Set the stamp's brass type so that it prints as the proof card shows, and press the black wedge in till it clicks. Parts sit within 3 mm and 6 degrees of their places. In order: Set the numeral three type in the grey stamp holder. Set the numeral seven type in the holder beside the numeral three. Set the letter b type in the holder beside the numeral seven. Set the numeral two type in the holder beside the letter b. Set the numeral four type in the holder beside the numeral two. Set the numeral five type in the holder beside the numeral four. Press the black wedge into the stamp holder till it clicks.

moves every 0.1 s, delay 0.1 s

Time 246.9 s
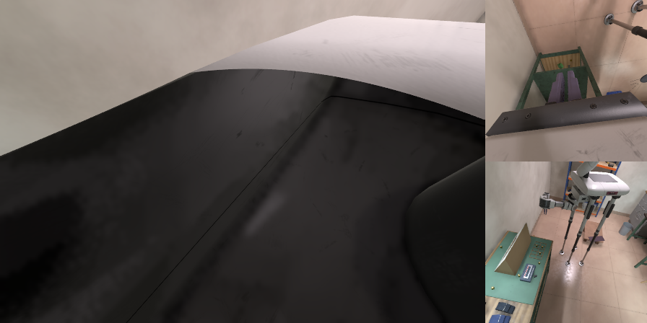C552 R465636318482598490547500412009e405551277 E448552

B483463497
B484465497
B485468497
B486470498
B488473498
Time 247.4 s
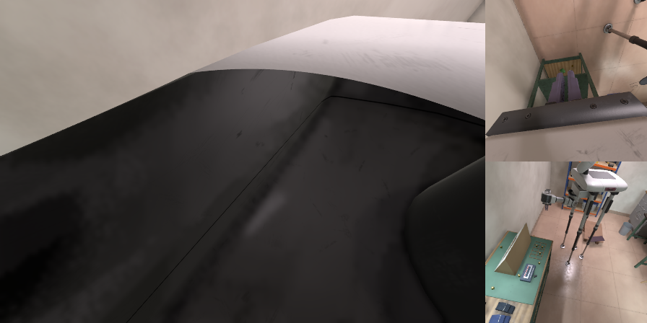C552 R465636318482598490547500412009e404551277 E448552

B489476498
B490480498
B492483499
B494486499
B495489499
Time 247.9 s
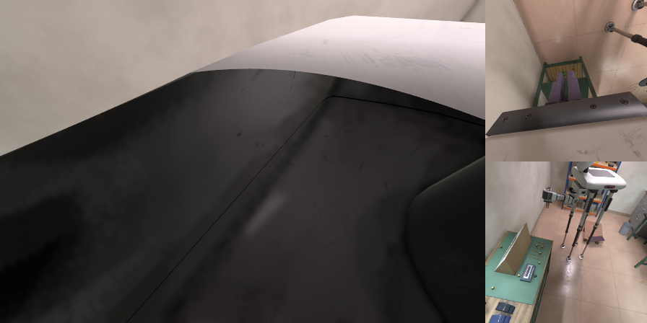C552 R465636318482598490547500412009e404551277 E448552

B496492499
hold
hold
hold
hold
